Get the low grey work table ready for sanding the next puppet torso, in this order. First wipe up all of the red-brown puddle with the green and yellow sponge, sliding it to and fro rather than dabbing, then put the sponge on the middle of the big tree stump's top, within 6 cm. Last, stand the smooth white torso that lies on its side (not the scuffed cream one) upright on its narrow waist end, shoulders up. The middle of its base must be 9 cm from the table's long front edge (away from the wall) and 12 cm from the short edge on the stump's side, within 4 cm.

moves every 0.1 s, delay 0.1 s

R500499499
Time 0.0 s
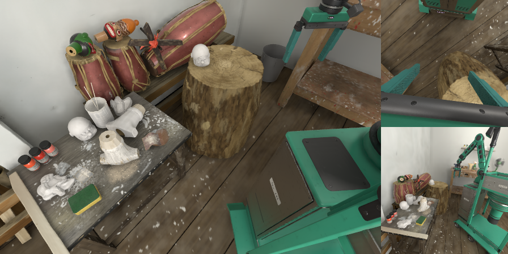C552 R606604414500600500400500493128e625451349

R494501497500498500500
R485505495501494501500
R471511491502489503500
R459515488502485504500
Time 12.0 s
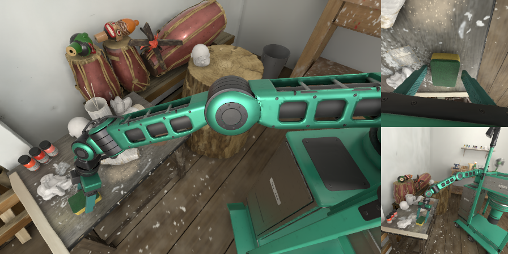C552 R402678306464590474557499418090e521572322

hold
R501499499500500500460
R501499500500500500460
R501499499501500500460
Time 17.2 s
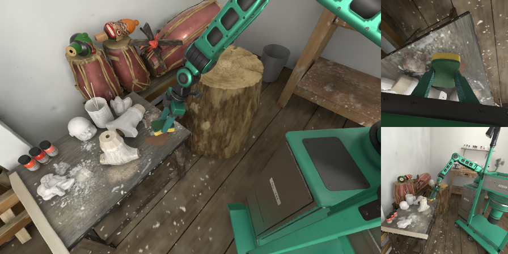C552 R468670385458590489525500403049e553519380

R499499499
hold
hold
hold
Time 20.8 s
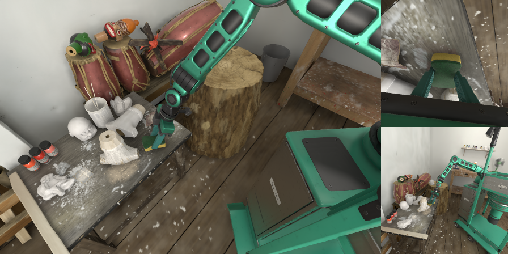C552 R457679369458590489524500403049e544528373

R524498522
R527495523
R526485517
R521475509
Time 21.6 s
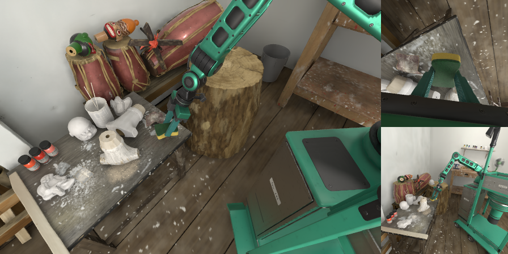C552 R473669379457590489524500403049e554516379

hold
hold
R508495504
R518490509
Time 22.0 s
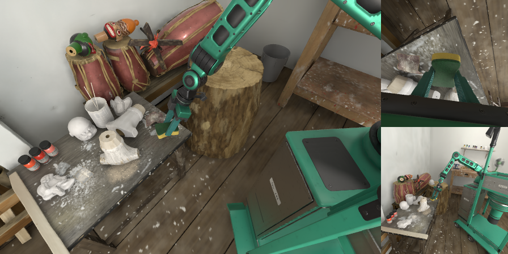C552 R473668379457590489524500403049e555515379

R530483517
R537479521
R543476526
R545476525
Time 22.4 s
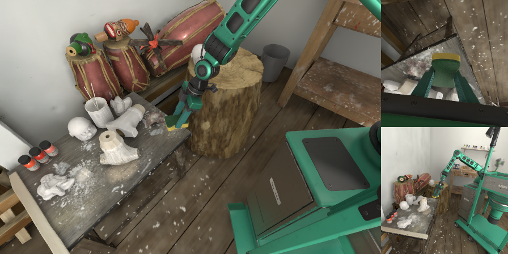C552 R486661387457590490524500403049e562507382

R544476525
R544476525
R544477527
R543478528
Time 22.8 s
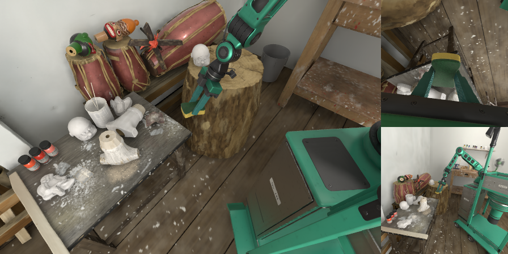C552 R504652397457590489524500403049e576496386

R541480532
R538481534
R537483539
R534485542
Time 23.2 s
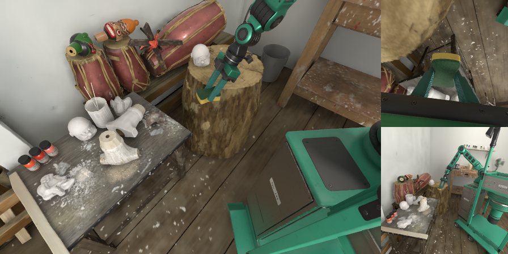C552 R520644411457590489524500403049e589489388

R531488546
R527490547
R524493550
R520496550
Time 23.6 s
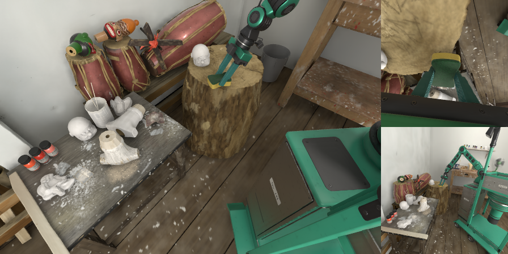C552 R533639430457590489524500403049e599488393

R517498551
R516499554
R515499554
R514499552
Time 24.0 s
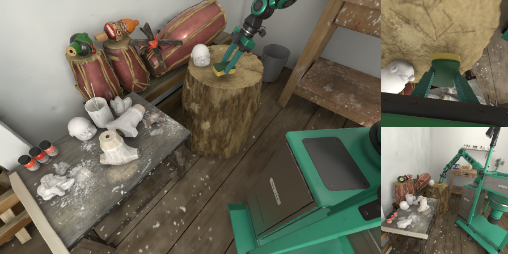C552 R540639452457590489525500403049e605495400

R513499550
R511499543
R509499533
R506499521
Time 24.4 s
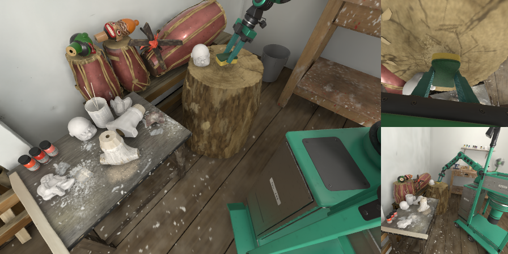C552 R546639472458590489525499403049e610506408

R502499510
hold
hold
hold
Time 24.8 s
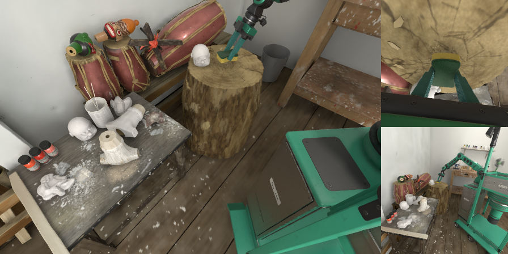C552 R547639476457590489525500403049e612510411

R500508498
R500518498
R500522498
R500517499500500500535
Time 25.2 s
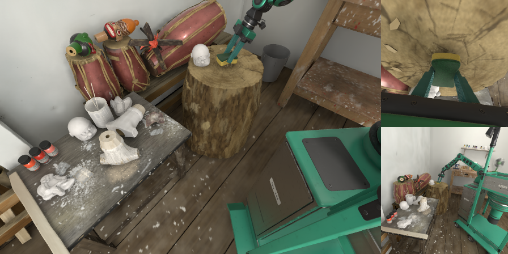C552 R547644475457590489525500403049e611512412

R500509499
hold
hold
hold
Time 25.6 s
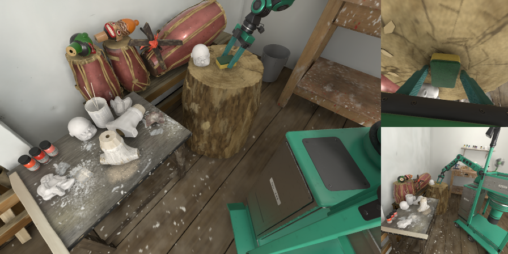C552 R547648476457590489525500403084e610515413

hold
R500488499
R499478498
R497469493
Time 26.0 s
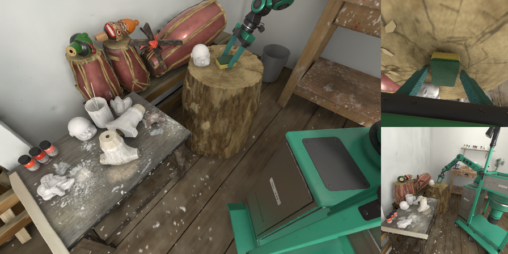C552 R547645476457590489524500403084e611514413

R494470486
R487478473
R480490461500499499500
R475497452
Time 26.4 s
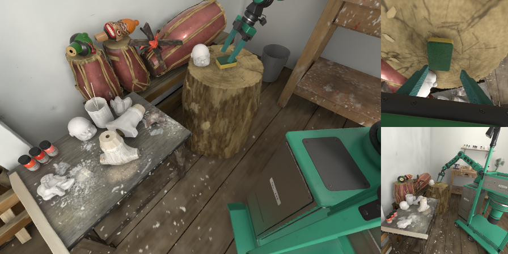C552 R543635468457590489524500403084e610504407

R474499451e484492490
R471502452500499500500
R468504455500499499503
R462508457500499499500
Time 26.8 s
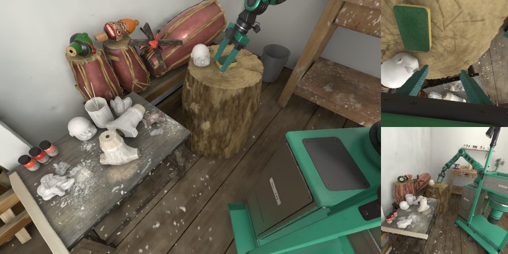C552 R531636449458590489526500403084e603496400

R459510461500499499504
R457513467
R454514471
R454516474
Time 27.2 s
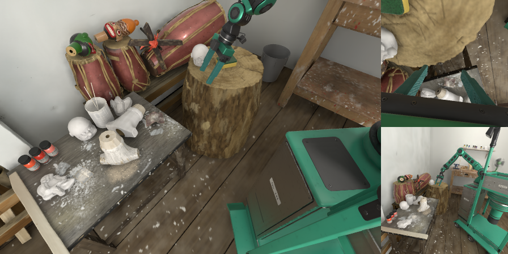C552 R514641435459591488527500404088e592496395

R452516473501499500503
R454515474
R452516473501499499500
R455516475
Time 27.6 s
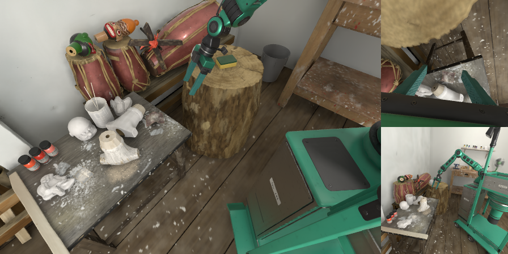C552 R495648424460591488528500404091e579502393

R452516472500499500503
R454516474
R453516474
R456514476501500500500
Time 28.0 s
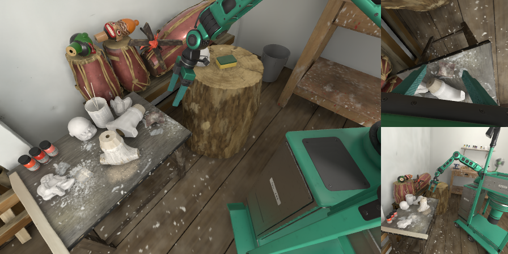C552 R476655414460591487529499404094e567512389

R461512478
R472509484501500500500
R482506489
R491502494
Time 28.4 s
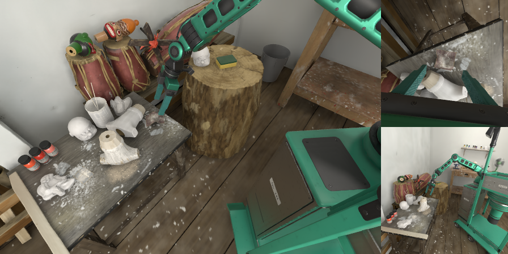C552 R461660407461591488529500404094e556520384

hold
R500499500
hold
R500500500
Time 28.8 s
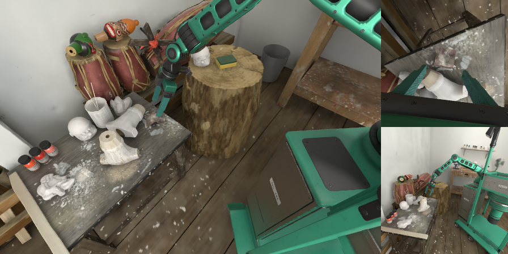C552 R460660406461591488529500404094e555522383

R500506500
R499514499500501500495
R498523499
R497528498500501500500
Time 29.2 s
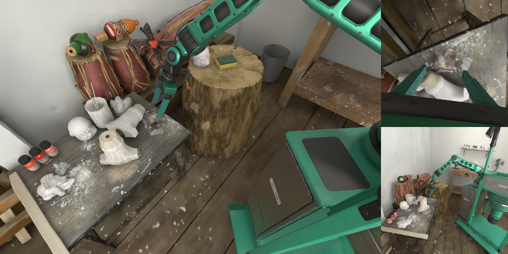C552 R459664406461591488528500404094e554524384

R496528498
R495525498
R496519498
R497513498
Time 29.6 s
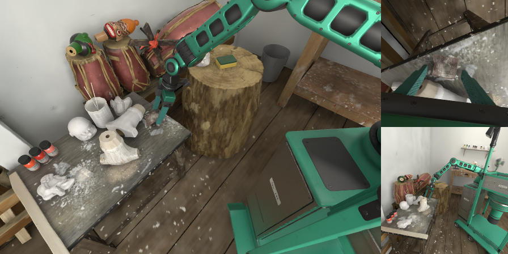C552 R458676405461591488528500404089e551534384

R498506498
R499502499
hold
R501499499500500500471
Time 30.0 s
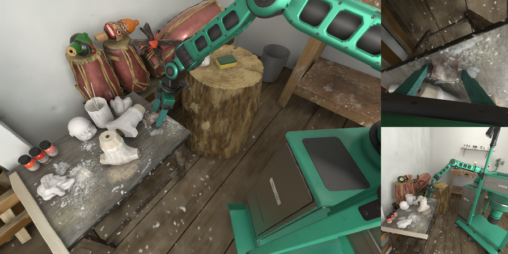C552 R457678405461591488528500404089e550538384

hold
hold
R500499499
hold
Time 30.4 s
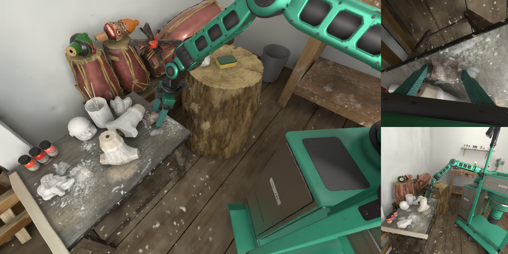C552 R457678405461591488528500404081e550537384

hold
hold
hold
R500492497
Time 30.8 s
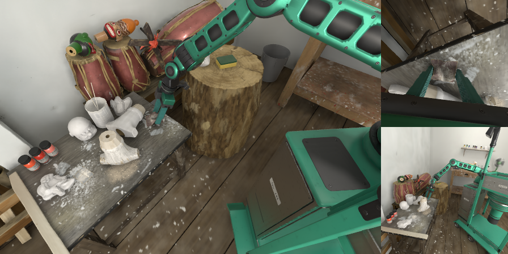C552 R457678405461591488528500404060e550538384

R500485493500501500500
R501484484500502500500
R503490475500503500500
R502494463501504500500
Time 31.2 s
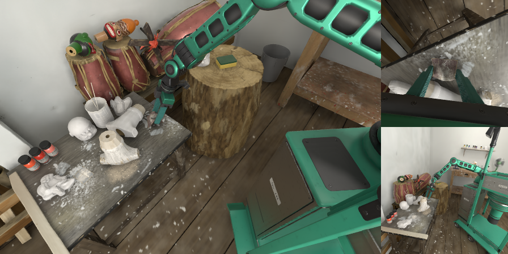C552 R457674401460591489526500403060e550533383

R500496455501505499500
R492499452500505499500
R486503457500504500500e488510488
R484506464500503500500
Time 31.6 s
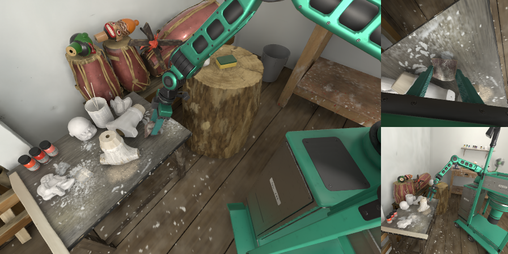C552 R455673384460591492519500402060e547526376

R487507472500503500500
R492509482
R497510489500501500528
R500507496
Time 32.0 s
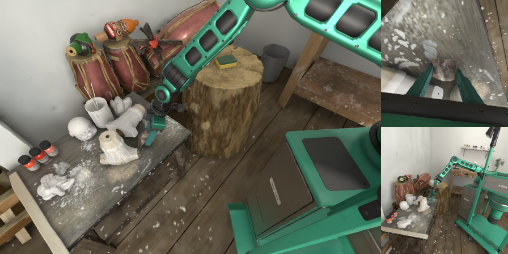C552 R451677374460591493516500401060e542529370

hold
hold
hold
hold
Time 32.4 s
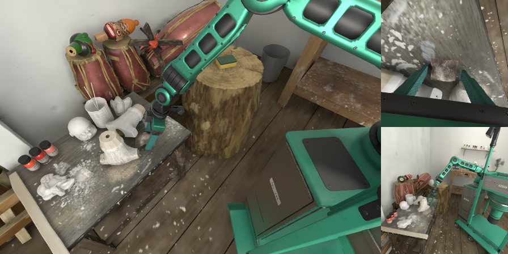C552 R451678373460591493516500401088e541531370

hold
hold
R501489500
R503478500
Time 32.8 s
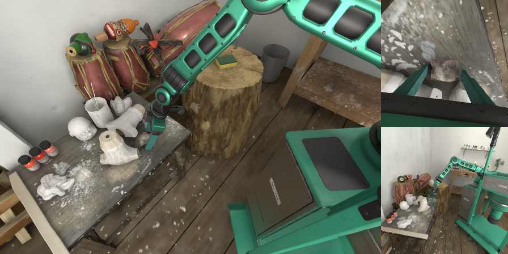C552 R451678373460591493516500401088e541530370

R503470501501498499500
R502470501503496498507
R497476503506493496500
R493483504508490495512
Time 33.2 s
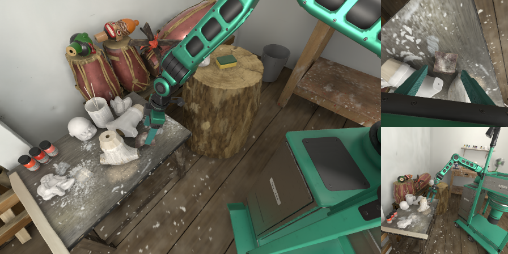C552 R452667374461592494519502402088e543522369

R489488505510487493500
R488489507511487492506
R487489507512486492500
R488489507512486493503
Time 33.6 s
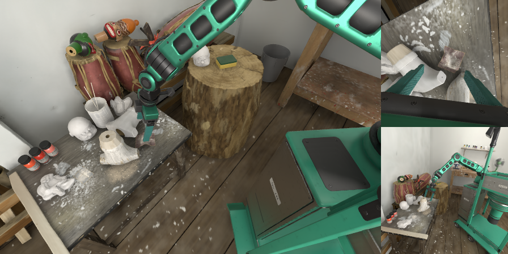C552 R447662376471596501537512408106e539520359

R487489507512486493500
R487489507512487493500
R487488507512487492500
R487488507512486492503
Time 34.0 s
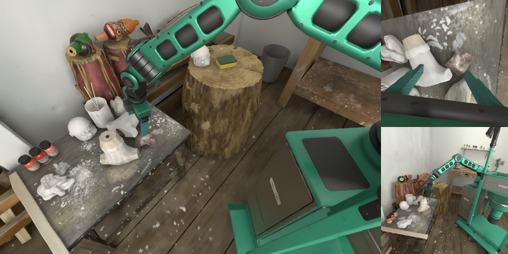C552 R442657380480597512557522420109e533522348

R487488507511486493500
R487489508511486493500
R487488508512487493500
R486488507512486493500
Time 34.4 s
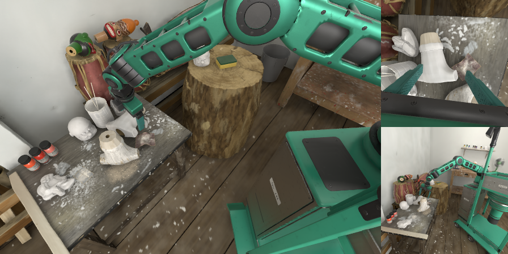C552 R436653383487596524574526438112e528527337

R488488506511487494500
R489489506510489494500
R491492504508492495500
R494495503505495497500
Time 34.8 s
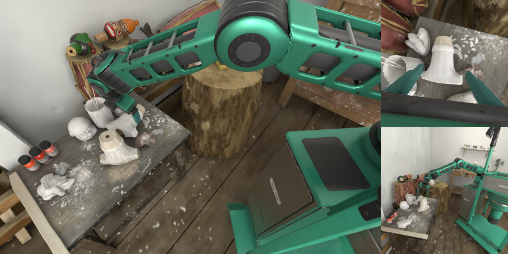C552 R431648386490593535585526455112e524534328

R498497501503497499500
hold
R500499499
hold
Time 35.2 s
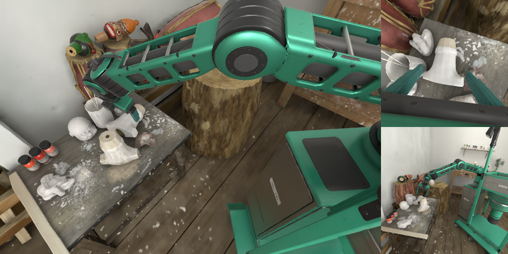C552 R430648387491592538588526459112e523537325

R500500500
R500507503
R499516506
R498529512
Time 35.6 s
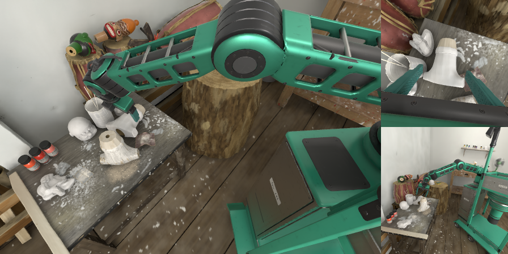C552 R430649388491592538588526459112e523538326

R497536515
R497540517
R497537515
R498530512
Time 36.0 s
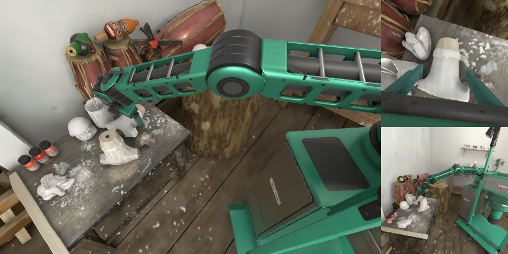C552 R429664394491592538588525459112e522554331

R499523510
R500517507
R501513504500500500500
R502507502
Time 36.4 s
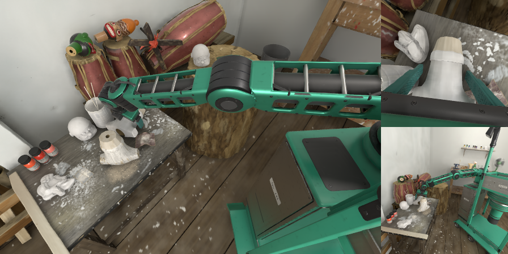C552 R428674398491592538588526459112e523569336

hold
hold
R502499498500500500460
R502498498500500500460
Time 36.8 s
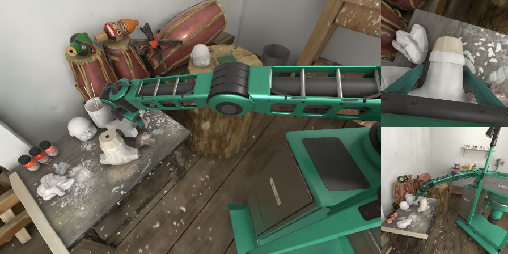C552 R428675398491592538588525459112e524574337

R503499499500500500460
hold
R503499499501500500460
R503499499501500500490
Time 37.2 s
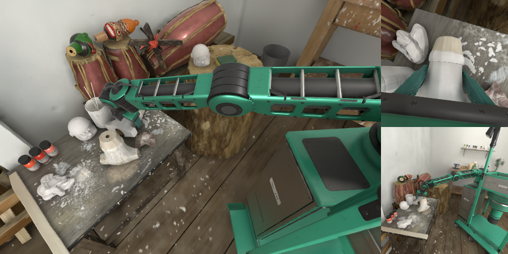C552 R427675398491592538588525459087e524575337

R503499498500500500490
R503499498500500500490
hold
hold
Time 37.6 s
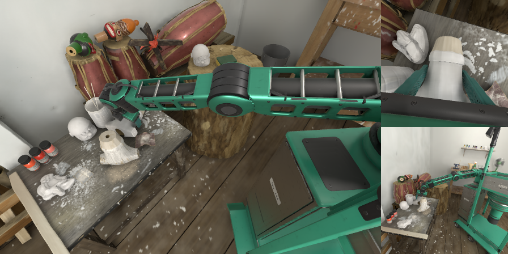C552 R427675398491592538588526459087e524575337

hold
hold
R504489498
R506479498499500501500
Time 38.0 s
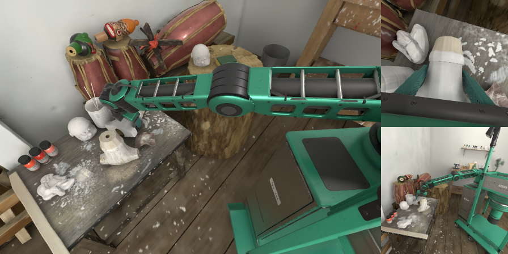C552 R428675398491592538588526459087e524575337

R507468496497501503500
R511467494494502505500
R514467491490503507500
R516469490487504509500e517439535
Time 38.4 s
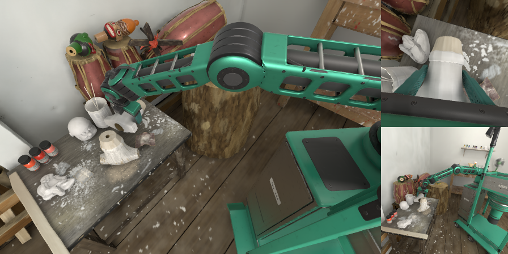C552 R431664397487593534585528456087e523552335

R516475488485504511500e522449543
R515480488485504511500
R515488488484505511500
R514494489484505511500
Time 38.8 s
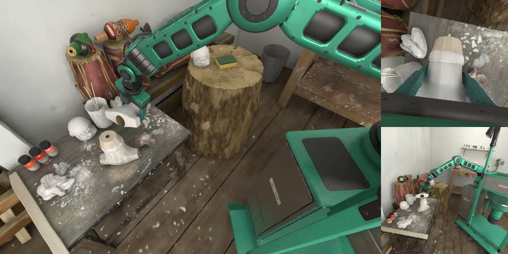C552 R437655392474595516578531445087e531527347

R514498490484504511500
R514498490484504512500
R514499490484505512500
R513499490485505512500
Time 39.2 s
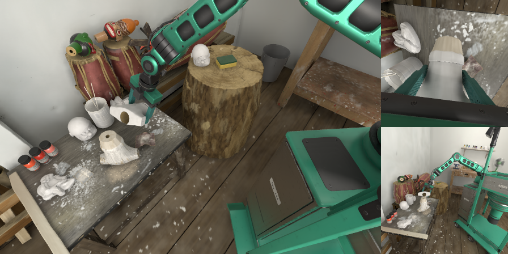C552 R443654388458591498569530434087e541518362

R514499490485504512500
R514498491484504512500
R514498491484504511500
R514498492484504512500
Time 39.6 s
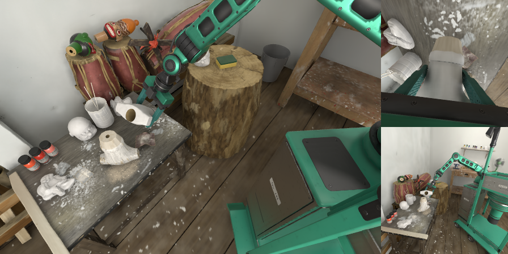C552 R448654385443581483559526424087e551517376

R514497491485504512500
R515497492485505512500
R514496491485504512500
R515498492484504512500
